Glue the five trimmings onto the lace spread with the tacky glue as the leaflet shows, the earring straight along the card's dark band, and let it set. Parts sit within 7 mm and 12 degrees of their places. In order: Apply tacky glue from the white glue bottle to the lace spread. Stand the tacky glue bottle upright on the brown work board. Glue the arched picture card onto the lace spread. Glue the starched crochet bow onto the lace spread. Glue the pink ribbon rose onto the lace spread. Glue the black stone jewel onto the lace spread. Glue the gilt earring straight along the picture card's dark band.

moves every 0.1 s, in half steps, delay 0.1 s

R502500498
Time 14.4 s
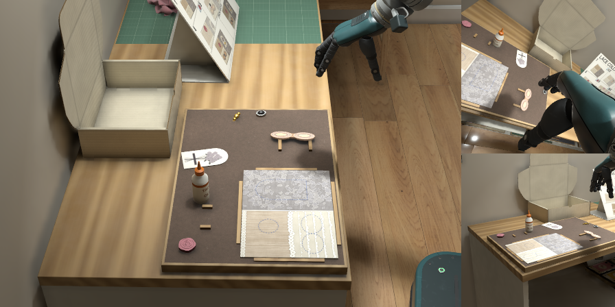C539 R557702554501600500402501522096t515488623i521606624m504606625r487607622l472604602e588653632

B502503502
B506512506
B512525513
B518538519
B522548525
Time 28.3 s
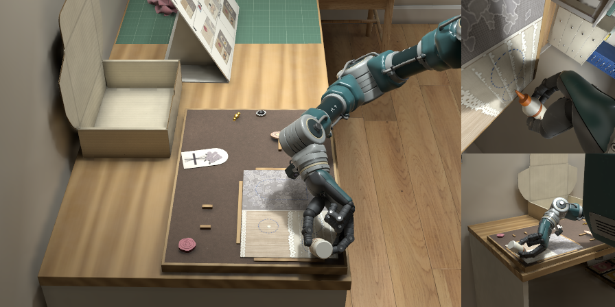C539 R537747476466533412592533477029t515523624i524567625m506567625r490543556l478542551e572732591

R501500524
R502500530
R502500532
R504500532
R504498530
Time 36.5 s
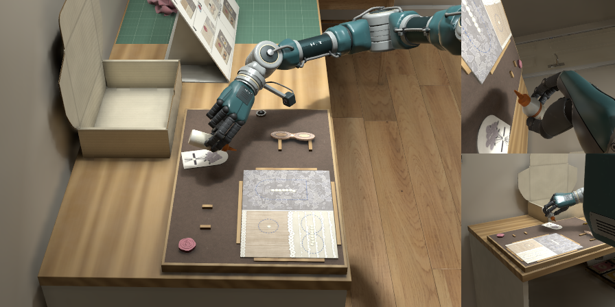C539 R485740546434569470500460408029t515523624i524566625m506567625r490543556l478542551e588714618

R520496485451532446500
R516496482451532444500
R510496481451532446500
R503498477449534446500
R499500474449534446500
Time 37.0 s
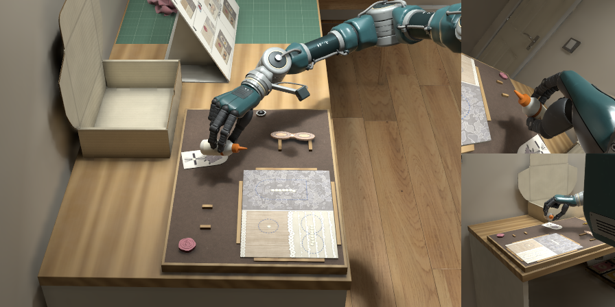C539 R490740542461578451450438440029t515523624i524566625m506567625r490543556l478542551e591711621

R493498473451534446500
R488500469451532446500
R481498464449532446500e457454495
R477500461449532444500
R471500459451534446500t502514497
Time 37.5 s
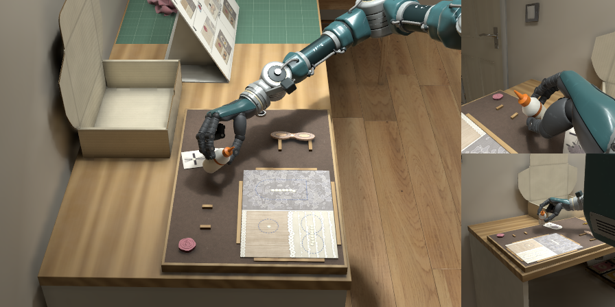C539 R488739534480564426411456486029t515523624i524566625m506567625r490543556l478542551e584703621

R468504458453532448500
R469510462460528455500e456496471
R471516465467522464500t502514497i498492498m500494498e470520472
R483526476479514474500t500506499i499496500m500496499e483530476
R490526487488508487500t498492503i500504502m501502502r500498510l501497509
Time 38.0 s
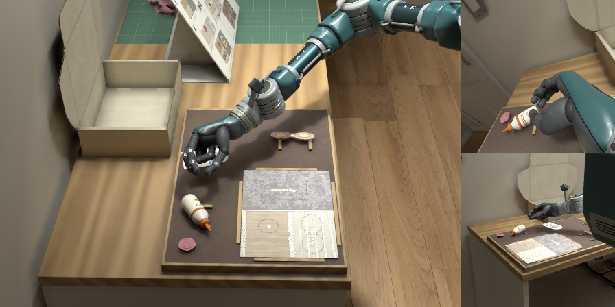C539 R480742524482542411402497519008t517536621i523559623m506560623r490543556l478542551e572699615

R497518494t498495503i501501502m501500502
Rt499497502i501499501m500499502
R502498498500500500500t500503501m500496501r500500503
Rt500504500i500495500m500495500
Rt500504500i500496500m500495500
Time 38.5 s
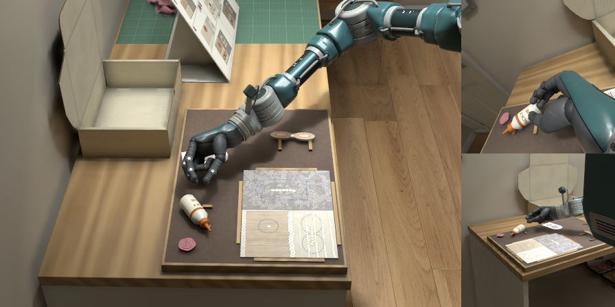C539 R479745523481540410402501521010t515533624i524558625m506558626r490541566l479539560e572703613

Rt500505500i500495500m500494500
Ri500495500m500495500
R502498498t499500500i500499500m500501500
R501486494511500505500t500493500i500510500m500511500
R502470486524502513500t500487500i500516501m500517500
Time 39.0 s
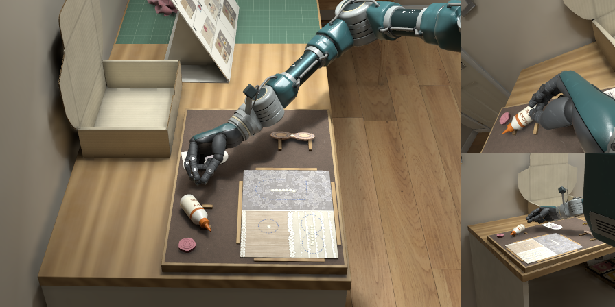C539 R479745523481541411402501521000t515538624i524553625m506553625r490540566l479539560e572703613

R501462478539502519500t500483500i500517500m500519500
R502470471551502522500t500482500i500518500m500518500
R500476466563500520500t500483500i500517499m500517500
R499484462571496519500m500511500
R499488460574490515500i500506500
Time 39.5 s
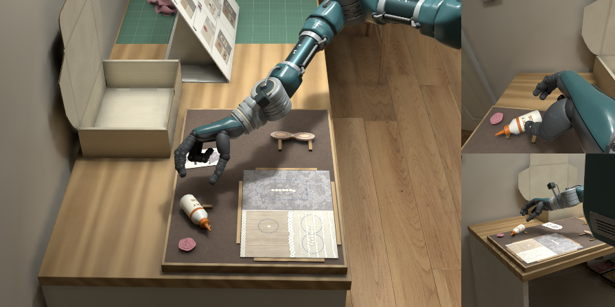C539 R478739518471570435404476516053t515513624i524580625m506581626r490540566l479539560e563688610

R499490460576486509500e437384419
R499490460577482500500t500499500e440370397
R495490464576478496500e454388393
R496494466574472493500e468424405
R496496468569470489500e473460417
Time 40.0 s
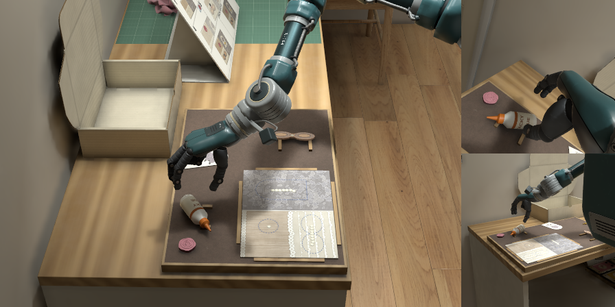C539 R477738511474596488406473481060t515509624i524584626m506584625r490540566l479539560e549660588

R498504470561470486500e476480424
R501514474549474488500e480500438
R502520482535480491500e484512456
R500524488523486493500
R501522494514492496500
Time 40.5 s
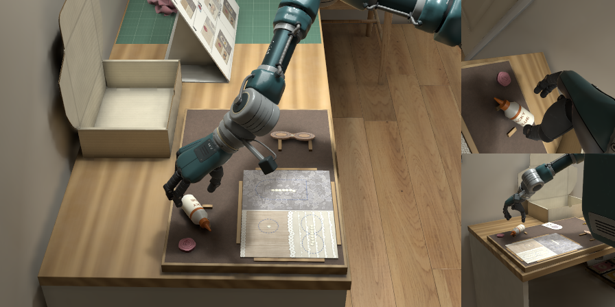C539 R477741507483595527412497453060t515509624i524584626m506584625r490540566l479539560e543655571

R503522496
R502514498
hold
hold
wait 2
R504514501500498500500t500504500i500497500m500496500
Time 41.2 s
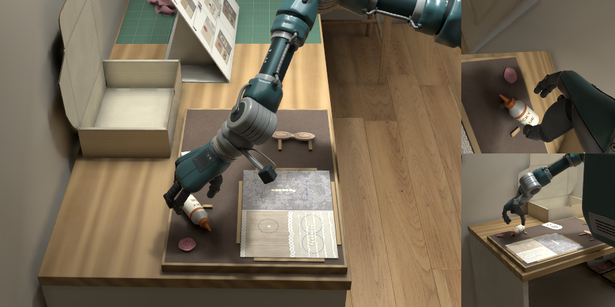C539 R476744506483594530413500451060t515509624i524584626m506584625r490540566l479539560e542658568

R506528503t500505500i500496500m500495500e495530509
R506536503t500505500i500495500m500495500e493546511
R502532502t500504500i500495500m500495500e495542509
R502528502t500504500i500495500m500495500e496528501
R502522500500500500500t500504500i500494500m500495500
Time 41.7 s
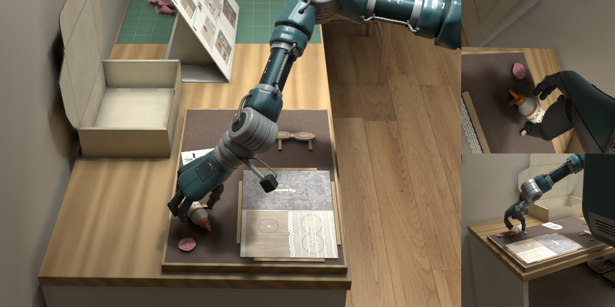C539 R477752507483594530413500450048t515515624i524578626m506578626r490540566l479539560e541664570

R504516498t500504500i500494500m500495500
R502512498t500504500i500494500m500495500
Rt500504500i500494500m500495500
Rt500504500i500494500m500495500
Rt500504500i500494500m500495500
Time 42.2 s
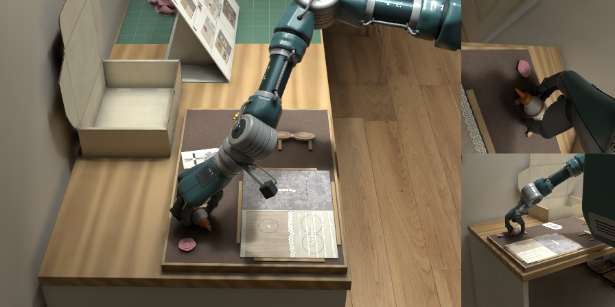C539 R477755507483594529413500450033t515521624i524569626m506570626r490540566l479539560e541667570

Rt500505500i500494500m500494500
Rt500503499i499497499m500498499
Rt500509498i499496498m500497498r500500498l500501498
Rt501515497i499494498m500495498r500500497l501500497
Rt501516496m500494497l501500497
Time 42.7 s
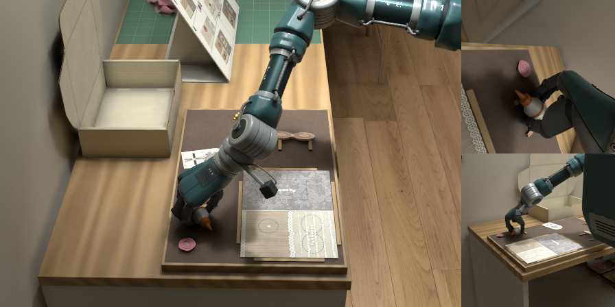C539 R477755507483594529413500450029t515522624i524565625m507567625r490541565l479539559e541667570

Ri499492499m499493498r500500497l501500497
Ri499492498r500500497
Rt501511498i499494498m500494498r500500498
Rt500504499i500498499m500498499r500500501l500500501
Rt500499500i500501500m501501500r500500502
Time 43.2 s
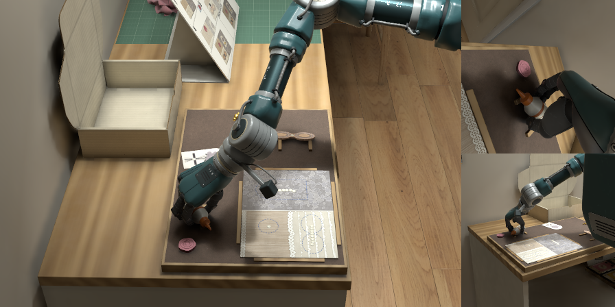C539 R477755507483594529413500450028t515523624i524565625m506567625r490540561l479539555e541667570

Rt500499500i500502500m500502500
Rt500499500i500503500m500502500
Rt500498500i500503500m500503500
Rt500496500i500504500m500504500
Rt500497500i500504500m500504500r500500501l500500501
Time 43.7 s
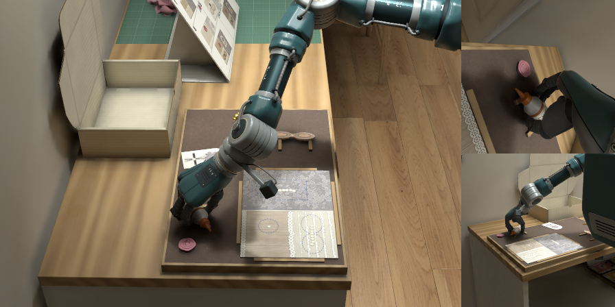C539 R477755507483594529413500450034t515521624i524569626m507570625r490540563l479539557e541667570

Rt500499500i500505500r500500502l500500502
Rt500501500i500503500r500500502
Rr500500502
Rl500500501
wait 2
R502496498t500505500i500494500m500495500
R502494498
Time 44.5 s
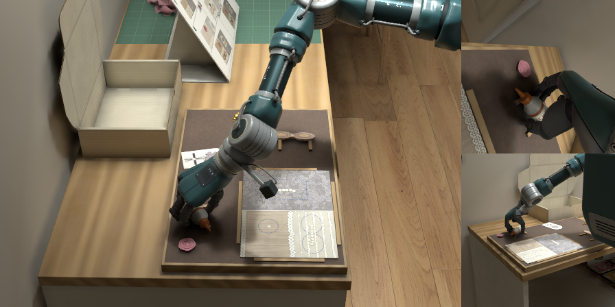C539 R477755507483594529413500450039t515520624i524574626m507573625r490540566l479539559e541667570

Ri500494500m500495500
R504496499t500501500i500494500m500495500
Rt500502499i499498499m500499499
Rt500509499i499496499m499497499r500500498l500500499
Rt501515497i499495498m499496498r500500497l501500497
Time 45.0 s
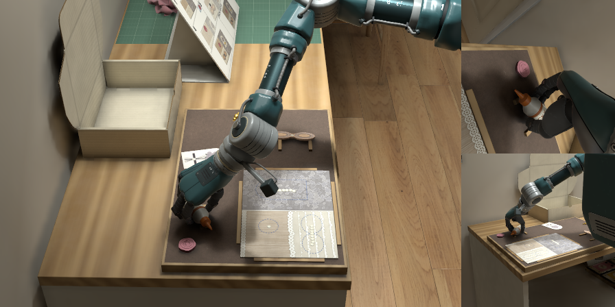C539 R477754507483594529413500450031t515522624i524567626m507568625r490540566l479539559e541667570

Rt501515496m500495498
Rt501515497i499492498m500493498r500500497l501501497
Rr500500497
R502496498i499491498l500500498
R502478498i499492498r500500497l500500498
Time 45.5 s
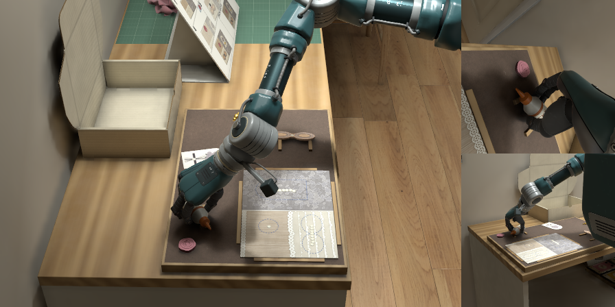C539 R477754507483594529413500450028t515524624i524567625m506568625r490540561l479540555e541667570

R502458498498502500500
R502450502492506501500r500501497l500501498
R503456508484510500500
R502468514470516502500e514500547
R502478518460522503500r499501499l500501499e517514558
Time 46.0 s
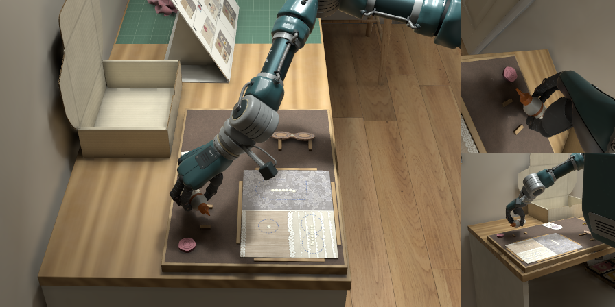C539 R477745508484596522411496455028t515524624i524567625m506568625r490541558l479541552e542663574

R503488522452528504500e523532570
R505494524450530502500
R505496524448530503500r500501499l500501499
R505496522448530505500
R505498524448530505500
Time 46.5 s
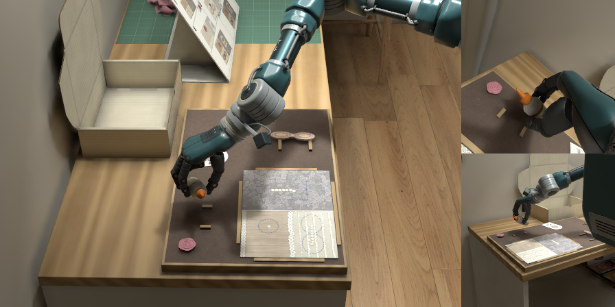C539 R478742512482597483403479485028t515524624i524567625m506568625r490542556l478542551e549671591

R507500523446530505500e539568554
R507500521446530503500
R507500521446530503500
R507500521448530505500
R509502521448530505500
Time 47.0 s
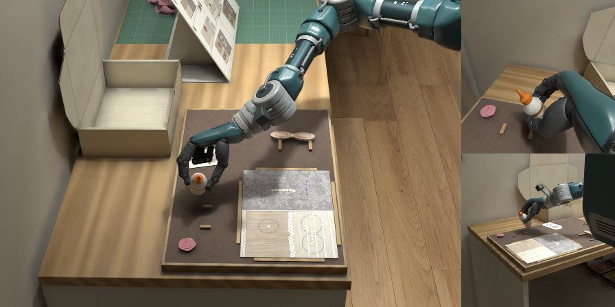C539 R478742517469579447405478522028t515524624i524567625m506568625r490542556l478542551e559689605

R506502519448532505500e542570517
R506504517448530503500e539568509
R506506515450528504500e539566503
R508510513456524504500e538570497
R505512507468518504500e533562492
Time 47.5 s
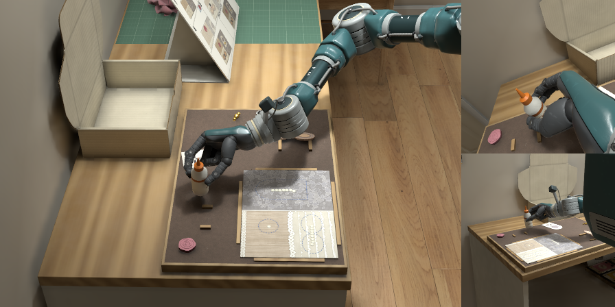C539 R479741521450549428416492554028t515524624i524567625m506568625r490542556l478542551e570707609

R504516503480512503500e527552489
R502514502490506501500e517534490
R502512500e511522495
R502506498
hold
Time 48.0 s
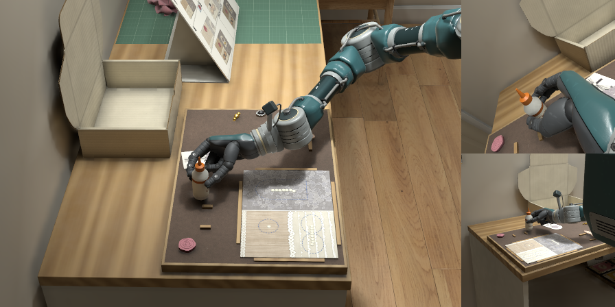C539 R479745522444539427420499560028t515524624i524567625m506568625r490542556l478542551e576719607

R502500498
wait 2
R502502500500502498500
R502506504e508510499
R501508504e512516497
R500510502e511518495
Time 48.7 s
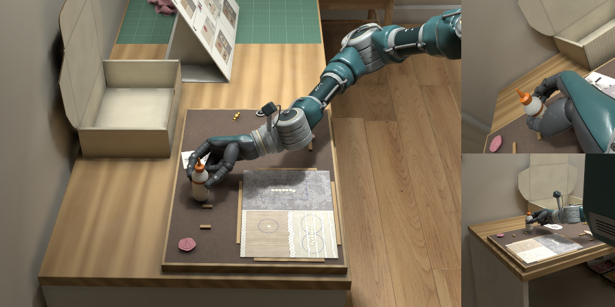C539 R479745523444539427421500561028t515524624i524567625m506568625r490542556l478542551e577720607

R502510500500500500500e509516495
R502512498e509516495
R502510498e509516493
R502498498e500498502
hold
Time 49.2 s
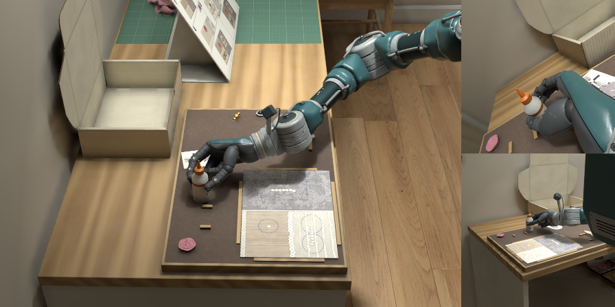C539 R479748523444539427421500561028t516524625i524567625m506568625r490542556l478542551e579724605

hold
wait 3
R502498500t501513497i499494499m500494498
Rt500505499i500497499m500498499
R504496501t500499500i500501500m500501500
R506494503t500499500m500501500
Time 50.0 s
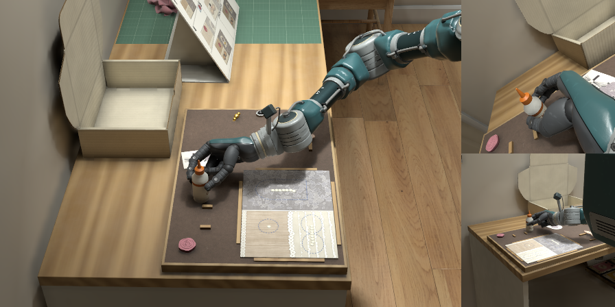C539 R479748523444539427421500561029t515524625i524567625m506568625r490542556l478542551e579723606

R511490509t500499500i500502500m500502500
R516484516t500498500i500502500m500502500
R521474526t500496500i500505500m500504500
R526468533502496502500t500491500i500510500m500509500r500498503l500500503
R527470535506488503500t500487500i500514500m500514500r500498506l500499504
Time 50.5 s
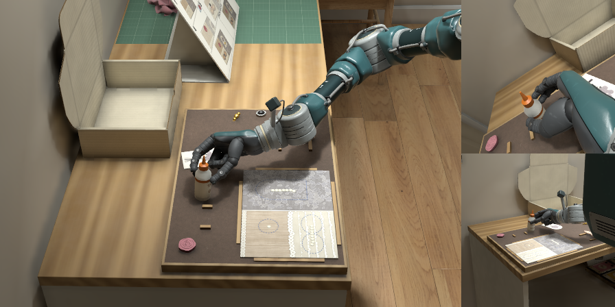C539 R482744527444539427421500561036t515521625i524571625m506572625r490542556l478542551e582721610

R521474538513478506500m500511500l501497506
R510484535522466511500l501498503
R504492532528456517500r500500502l500500502
R495500527535444522500r500500502l500500502
R491504523539436523500r500500502
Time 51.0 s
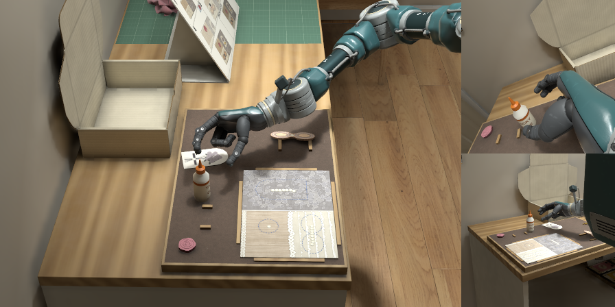C539 R486739536458546422410486540062t515508625i524585625m506585625r490540562l478540557e588709620

R489506524541434525500r500500502
R489506524541434525500r500500502e453442492
R491508521541432523500l501500501e451460482
R490508519543432523500
R490506519543434523500l500499501
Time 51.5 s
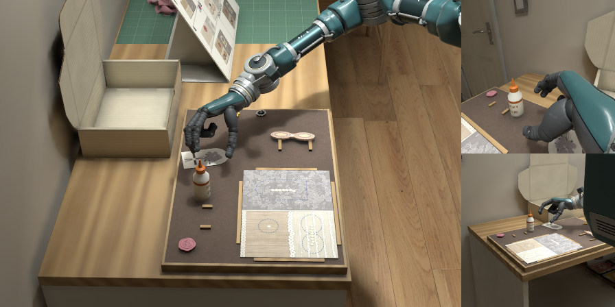C539 R484742543491568427411462475062t515508625i524585625m506585625r490540566l478540559e579694621

R492506517541434523500
R494506515541434523500
R494508515541432523500
R494506515541432523500
R496508515541434523500
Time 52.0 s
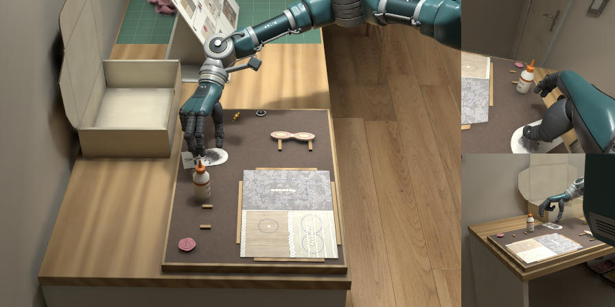C539 R482745549509591458452467419062t515508625i524585625m506585625r490540566l478539560e563689610

R498510514539438523500
R500512512535442520500
R499514508528454517500
R499514506522466511500
R502512504513480506500
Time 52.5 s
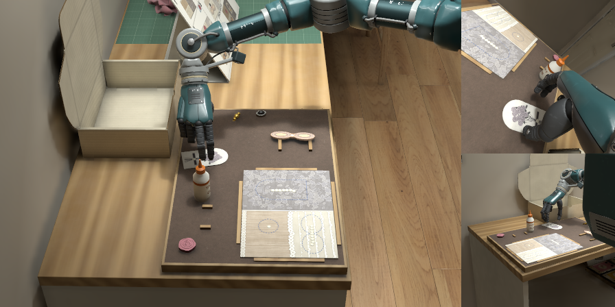C539 R480749554503600493506493400062t515508625i524585625m506585625r490540566l478539560e552684597

R504510499506490503500
R504506499504496501500
R502502498
hold
hold
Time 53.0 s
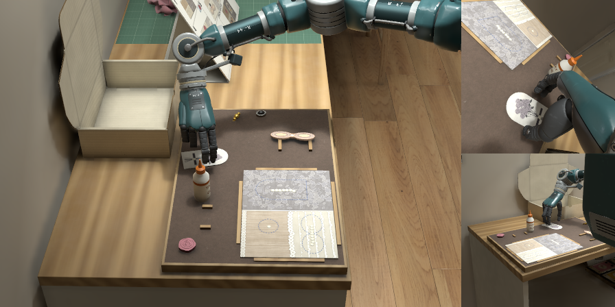C539 R480751556500600500516500401062t515508625i524585625m506585625r490540566l478539560e550684594

hold
hold
R504498498
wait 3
R504500498
R502504498t501505500i500497500m500497500r500500499l501500499
R502508500t500501500i500498500m500498500r500500501l501500500
R502510498t500502500r500500501
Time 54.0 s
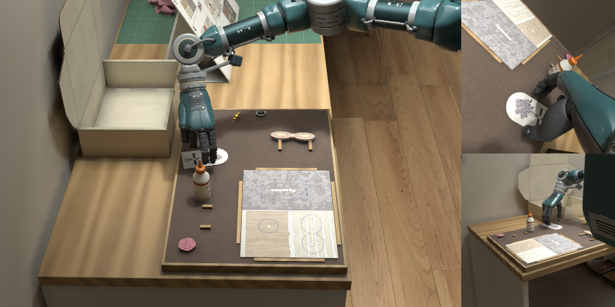C539 R480752556500600500516500401059t515510625i524583625m506584625r490540565l479539559e550684594

R502508498t500506500i499496500m500496500r500500498l500501499
R502508498500500502500t500501500i499500500m500499500r500500499l500501500
R504508498i500501500r500500501l500500501
R504508499m500502500r500500501l500499501
R502508498
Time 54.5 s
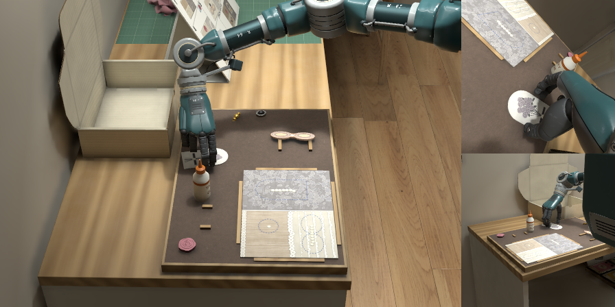C539 R480755556500600500516500401056t515512625i523582625m506582625r490540566l479539560e550686593

R502510498
R504510498
R504498498
R502498500
hold
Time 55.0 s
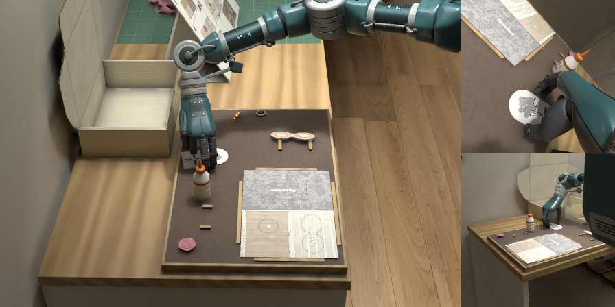C539 R480756555499600500516500401057t515511625i524583625m506583625r490540566l479539560e550687593

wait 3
Rt500501500i500499500m500499500
R504498498500500500500t500505500i500495500m500495500
hold
Rt500505500i500495500m500495500
Rt500504500i500495500m500495500
R502502500t500504500i500495500m500495500
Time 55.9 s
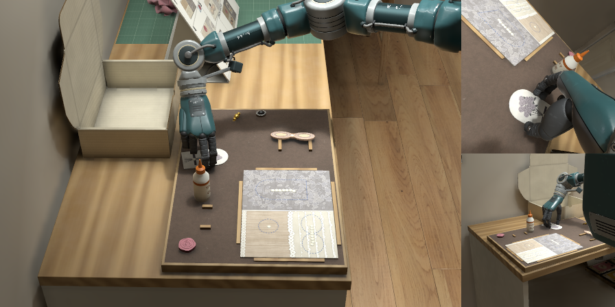C539 R480755556500600500516500401049t515515625i524579625m507579625r490540566l479539560e550687593

Rt500504500i500495500m500495500
Rt500504500i500495500m500500499
Rt500500499i500499500m500499500
Rt500505499i500497499m500497499r500500499l500501499
Rm500496499r500500497l501500497
Rl501500497
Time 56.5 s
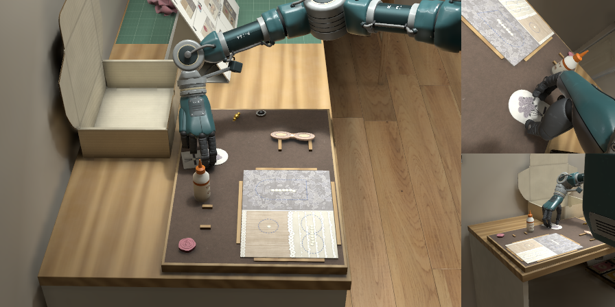C539 R480755555500600500516500401044t515518624i524575625m507577625r490540565l478539559e550687593

Rr500500497l501500497
Rr500501497
Rl500501498
hold
R504492499
R504478499500498500500
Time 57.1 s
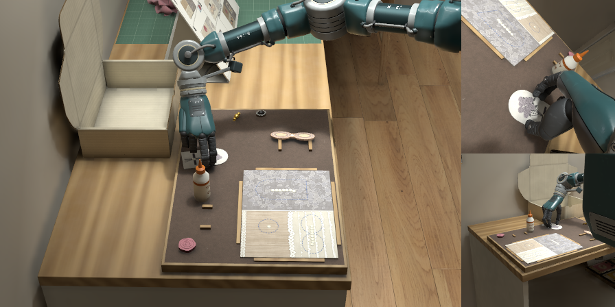C539 R480755555500600500516500401044t515518624i524575625m507577625r490541561l479540555e550687593

R507468495500492500500
R511466491500482500500
R516470486500470500500
R524476483500458500500
R530486480500444500500
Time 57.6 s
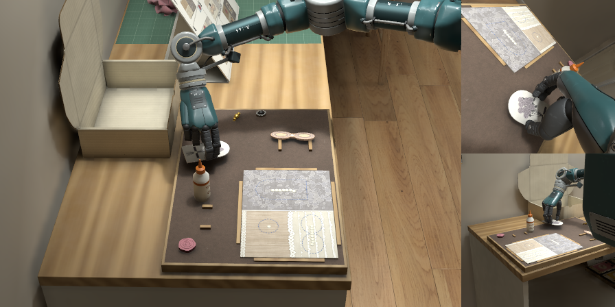C539 R482749555500600500528500404043t514517624i524574625m507577625r490541561l479540555e549684592

R535492477500432500500
R539496475502426500500
R541498473502424500500
R541498473500424500500
R539500473500424498500
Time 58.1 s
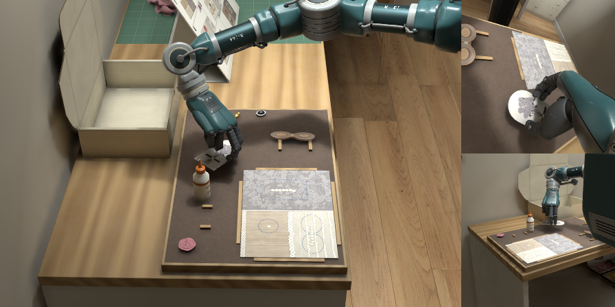C539 R490747549499600500577501436043t514517624i524574625m507577625r490541561l479540555e545682584

R539498473502424498500
R539498473502424500500
R541498473500424500500
R541498473500424500500e492468481
R539498473500424500500e491462477
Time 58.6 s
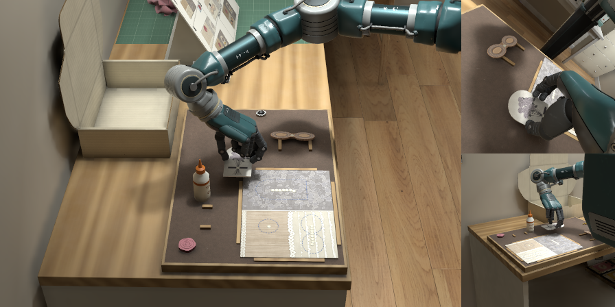C539 R500747543500600499600500500043t514517624i524574625m507577625r490541561l479540555e543680578

R539498473502424500500e493454475
R539500473502426500500e495458476
R539498473500426500500e498464484
R539498473500424500500
R539498473500424500500
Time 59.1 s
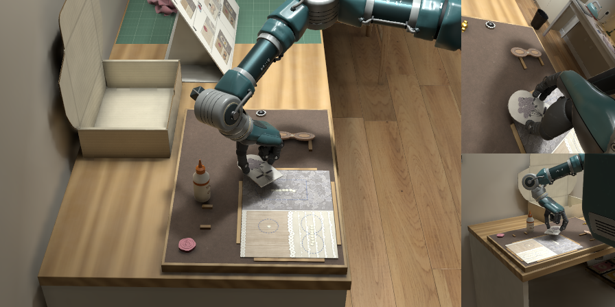C539 R510747536500600500577501563043t514517624i524574625m507577625r490541561l479540555e541669574

R537500473500426500500
R535502475502430500500
R531506478502440500500
R528512480500450500500
R520516485500464500500
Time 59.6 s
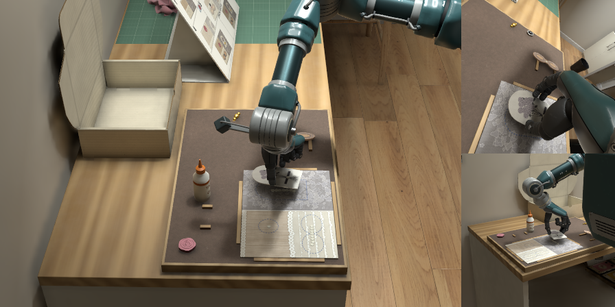C539 R519748530500600500524500597043t514517624i524574625m507577625r490541561l479540555e542664572

R513516490500476500500
R507514495500488500500
R504512498
R502508498
R502502498500500500500
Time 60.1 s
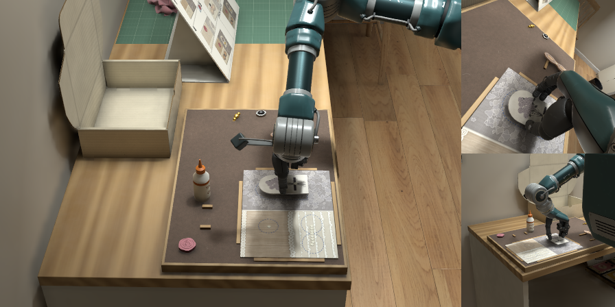C539 R522752528500600500504500600043t514517624i524574625m507577625r490541561l479540555e541665571

hold
hold
hold
R500502498
R498506498500502502500
R496510499
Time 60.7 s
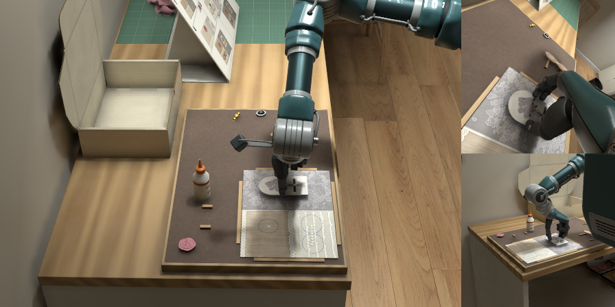C539 R522753528500600500504500600043t514517624i524574625m507577625r490541561l479540555e541665571

R498510498
R500510498
R500510498
R500508498
R502498498
